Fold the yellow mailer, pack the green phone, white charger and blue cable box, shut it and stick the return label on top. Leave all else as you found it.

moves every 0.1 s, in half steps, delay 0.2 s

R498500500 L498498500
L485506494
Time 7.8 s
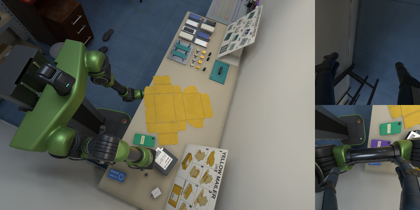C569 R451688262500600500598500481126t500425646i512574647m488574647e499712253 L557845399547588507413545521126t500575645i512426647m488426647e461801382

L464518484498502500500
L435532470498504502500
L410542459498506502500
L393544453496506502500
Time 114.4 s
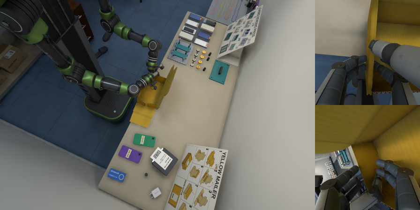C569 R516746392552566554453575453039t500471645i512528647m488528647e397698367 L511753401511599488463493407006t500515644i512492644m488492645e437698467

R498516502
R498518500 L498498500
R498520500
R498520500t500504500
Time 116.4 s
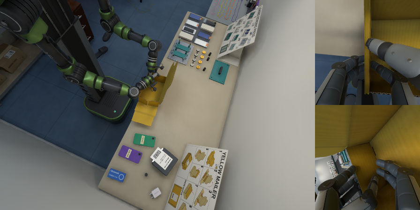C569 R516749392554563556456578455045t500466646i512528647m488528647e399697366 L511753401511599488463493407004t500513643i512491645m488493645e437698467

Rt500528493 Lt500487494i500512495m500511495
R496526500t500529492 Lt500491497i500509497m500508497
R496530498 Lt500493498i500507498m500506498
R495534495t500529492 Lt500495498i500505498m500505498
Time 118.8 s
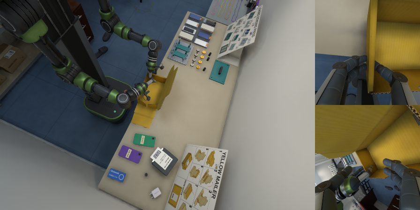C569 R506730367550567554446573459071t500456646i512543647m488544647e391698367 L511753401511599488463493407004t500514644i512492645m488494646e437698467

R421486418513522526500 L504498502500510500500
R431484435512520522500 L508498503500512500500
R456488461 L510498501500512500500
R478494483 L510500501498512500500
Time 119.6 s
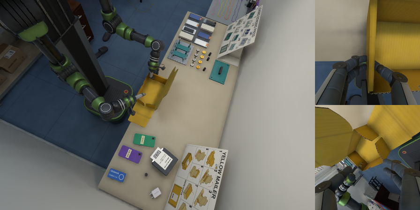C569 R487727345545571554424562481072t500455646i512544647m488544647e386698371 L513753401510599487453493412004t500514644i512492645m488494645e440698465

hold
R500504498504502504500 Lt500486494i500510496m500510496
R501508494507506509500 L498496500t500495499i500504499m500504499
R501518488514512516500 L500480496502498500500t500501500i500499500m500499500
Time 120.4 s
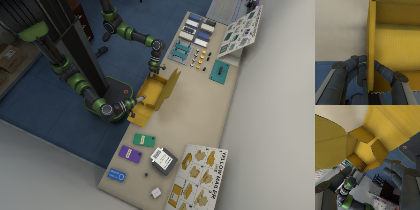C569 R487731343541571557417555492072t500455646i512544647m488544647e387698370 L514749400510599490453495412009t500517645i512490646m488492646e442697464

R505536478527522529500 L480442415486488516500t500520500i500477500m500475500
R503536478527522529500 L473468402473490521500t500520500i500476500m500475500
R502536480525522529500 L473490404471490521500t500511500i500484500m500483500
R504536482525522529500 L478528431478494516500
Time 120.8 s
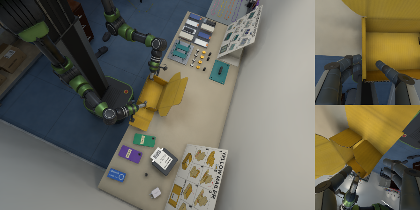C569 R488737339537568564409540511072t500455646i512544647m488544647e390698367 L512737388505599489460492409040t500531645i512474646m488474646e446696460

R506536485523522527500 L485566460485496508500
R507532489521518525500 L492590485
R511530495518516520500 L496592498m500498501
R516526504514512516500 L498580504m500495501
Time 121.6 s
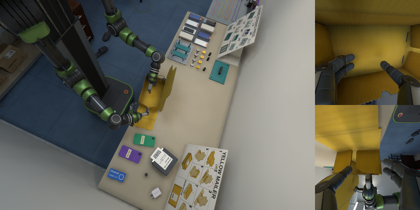C569 R491748336534561572407510535072t500455646i512544647m488544647e396698361 L509754376496597477465477409059t500539645i512463646m488462647e448696457

R513510512 L498522504m500499501
R507506509502502502500
Rm500497500
Li500498501m500498503
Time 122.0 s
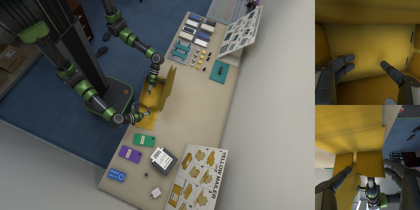C569 R494751338534559574408506538073t500455646i512544647m488547646e397697360 L509757376498597478465478409058t500539645i512463646m488463645e449695457

Rm500495500 Lm500497503
L496518502m500496503
Rt500498500i500502500m500496500 Li500496501
R499500492t500496500i500504500m500499501 Lm500495503
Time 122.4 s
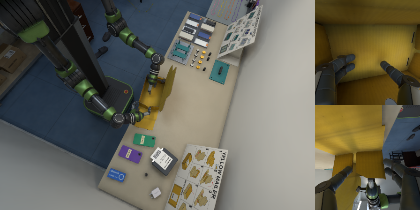C569 R494751339534559574408505538073t500455646i512544647m488547646e398697360 L509758376498598479465479409057t500539645i512464646m488464645e449695456

R495500477 L496518502498500502500
R499500462498496500500 L496518502502500500500i500495501m500494503
R510500453498486500500m500499500 L496518500506500499500m500493503
R531500457498472500500m500501500 L496516500508500497500i500494501m500493504
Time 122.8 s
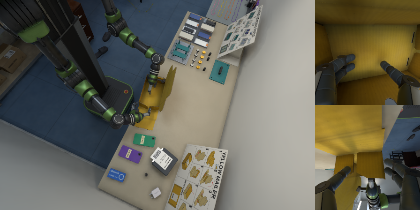C569 R494751337534559573408505539078t500452646i512547647m488547647e398697360 L509758376498598479465480408057t500539645i512464646m488464645e449695456

R552502466498462500500 L496516500510500497500i500494501m500492504
R569502476496456502500 L496514500508500499500i500494501
R575502481496454502500 L496514502506500499500m500492503
R572500488496456502500 Li500498500m500491502
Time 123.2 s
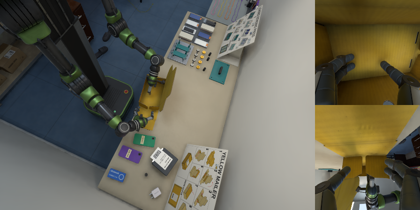C569 R499752330522559578403506523079t500451646i512547647m488547647e408694349 L509758375499599487465487407059t500539645i512460647m488464647e450695455

R563498499496462500500
R546498522496474500500 Li500502499
R529498542 Li500504499m500491501
R512500552
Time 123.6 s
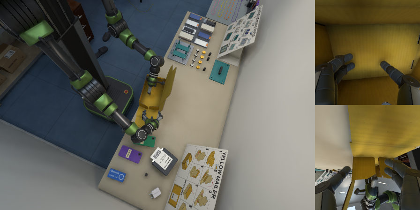C569 R510752327503561580400505500079t500451646i512547647m488547647e431679332 L509758375500599490465490407061t500539645i512458647m488463647e450695454

R499498546 Lm500491501
R486498533500504500500 Lm500490501
R476498517500510500500
R467500508500514500500
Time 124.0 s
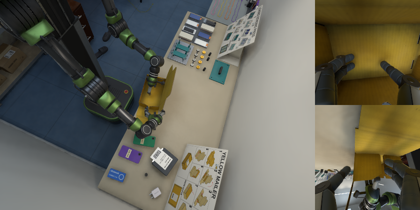C569 R514752334499562579400505494079t500451646i512547647m488547647e435679334 L509758375500599490465490407059t500539645i512461646m488463647e450695454

R463500504500518500500 Lm500489501
R466500502502518500500
R470500498502518500500t500501500i500499500
R476500485500518500500t500505500i500496500m500497500 L500512504m500489501
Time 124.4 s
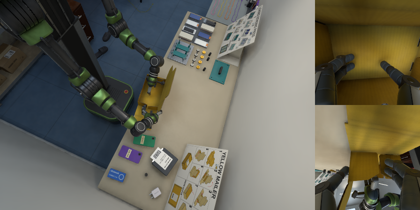C569 R508752336505562578400506502081t500449646i512547647m488547647e425686341 L509758375500599490465490407059t500539645i512462646m488463647e450695454

R480500467500520500500t500509500i500494500m500494500
R479498455500520500500i500494500
R479498455500520500500t500499500i500503500m500503500
R482498466500514500500
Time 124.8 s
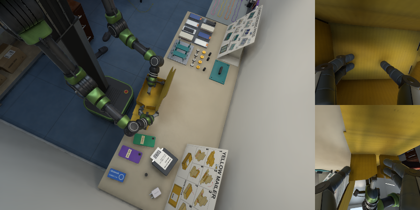C569 R505752334513562578401505512076t500452646i512545647m488545647e417690345 L508758375499599489465490407060t500539645i512462646m488462646e450695454

Rt500495500
hold
hold
hold
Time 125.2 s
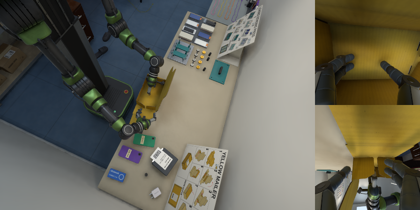C569 R502752327520561576403506522079t500451646i512547647m488547647e413692345 L508758375500599490465490407060t500539645i512462646m488462646e450695454

Lm500490502
hold
R502500502
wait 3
R509500507500494500500t500504500i500497500m500496500 L502510504
R521500511500486500500t500506500i500495500 L502508504
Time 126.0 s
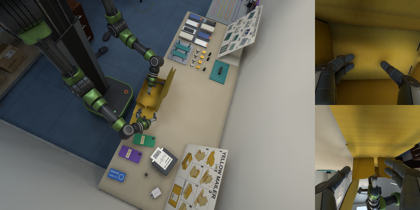C569 R502752327520561576402505521079t500451646i512547647m488548647e414691344 L508758375500599490465490407060t500539645i512462646m488462646e450695454

R534500520500476500500t500503500i500497500m500498500 L502506504
R541498527500472500500t500507500i500494500m500495500 Lm500490502
R536498538500476500500t500499500i500500499m500499500 L499506506
R525498545498486500500i500501500 L499506506m500491502
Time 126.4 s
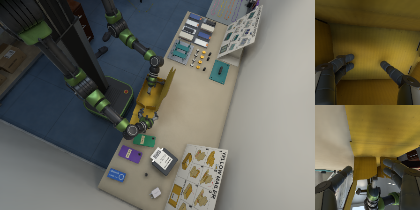C569 R504752329515561578401505515072t500456646i512544647m488545647e418689342 L508758375500599489465490407060t500539645i512462646m488461647e450695454

R503498541498496500500i500502500
R487498529498504500500
R474498515500510500500 Lm500492501
R473500509500514500500m500503499
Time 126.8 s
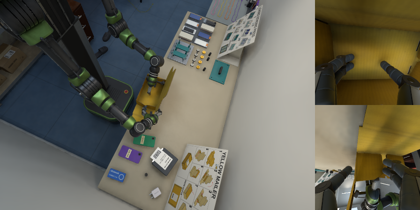C569 R509752336507562578400505504071t500455646i512544647m488542647e424687341 L509758375500599489465490407060t500539645i512462646m488461647e450695454

R475500503500514500500
R484500500500510500500m500505499
R495498489500506500500 Lm500494500
R503500478502504500500m500506500 Lm500495500
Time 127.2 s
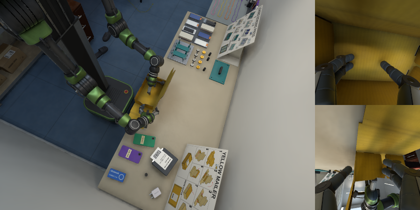C569 R505752337512562578401505512070t500455646i512544647m488541646e417691346 L508758375500599489465490407061t500539645i512462646m488460647e450695454

R493498461502512500500
R473498455502522500500m500501501 Lm500496500
R451496474502528500500m500498501 Lm500496501
R435496502504530498500 Lm500497501
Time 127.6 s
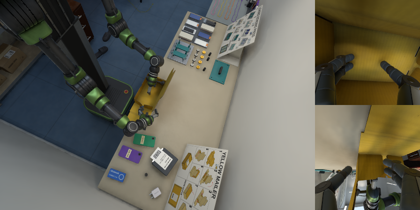C569 R504752332516561577402505517073t500455646i512544647m488546646e416691345 L509758375499599489465490407061t500539645i512462646m488460646e450695454

R439494523504526498500m500498500
R453496527504520498500 Lm500498501
R474496517 Lm500499501
hold
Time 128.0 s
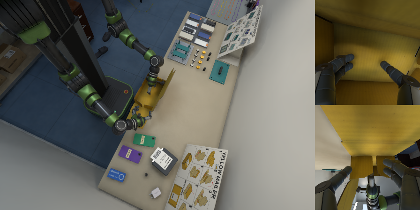C569 R494751331530559575406505533072t500455646i512544647m488544647e404696353 L509758375500599489465490407061t500539645i512462646m488459646e450695454

hold
R500500502 Lm500499501
L498506502498502500500
Lm500500501
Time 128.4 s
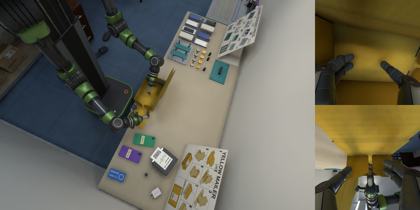C569 R492751333532559574407505536072t500455646i512544647m488544647e399697357 L509758375500599489465490407061t500539645i512462646m488460646e450695454

Lm500500502
R498500504 L500506502m500501502
R499500512500502500500 L500510502
R497500522500504500500 L500516502
R502498532 L498520502m500501501
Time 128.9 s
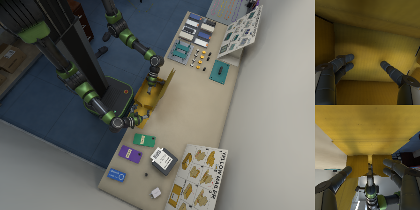C569 R492751333532559574407505536072t500455646i512544647m488544647e399697357 L509758375499599489465490407061t500539645i512462646m488460647e450695454

R508498537500504498500 L498522502
R514498538 L498522502m500501501
R518500538502502498500 Lm500502502
R518500538
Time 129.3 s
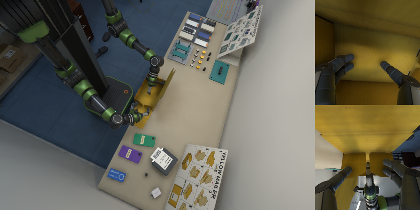C569 R493751338534559574408506538072t500455646i512544647m488544647e397697360 L509758375500600490465491407060t500539645i512462646m488461646e451695454

R520498539 L498520500
R519500543502500500500
R521502545 Li500500501m500502503
R523504547
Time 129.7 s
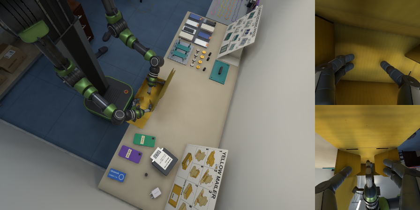C569 R495751344534558574408506538072t500455646i512544647m488544647e396698362 L509758375500600491465492407060t500539645i512462646m488461646e451695453

R523504545m500501500
R520502539
R513502528 Lm500503503
R503500506m500502500
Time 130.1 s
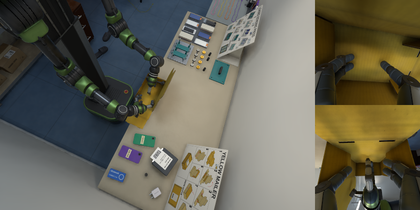C569 R499751353534557574408505538071t500455646i512544647m488543647e395698364 L509758375500600491465492407060t500539645i512462647m488461646e451695453

R496500485
R488498468
R483496458 Lm500503503
R481496455t500500499
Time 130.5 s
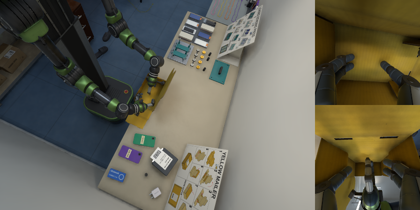C569 R500751354534557574408505539072t500455646i512544647m488543647e395698364 L509758375500600491465492407060t500539645i512462647m488461646e451695453

R483498458
R484500462m500502500
R484500466t500499500
R486500468
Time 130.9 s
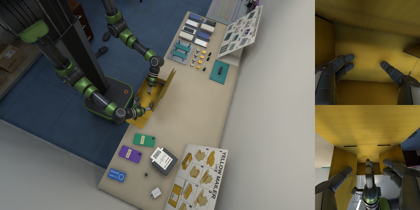C569 R497750347535557574408505539071t500456645i512544647m488543647e395698363 L509758375500600491465492407060t500539645i512462647m488461647e451695453

R486500468498500500500t500498501
R486498466496498498500 Li500500499
R484494464495496495500t500500501m500500499 Lm500504502
R486490464493494495500t500501500m500499500
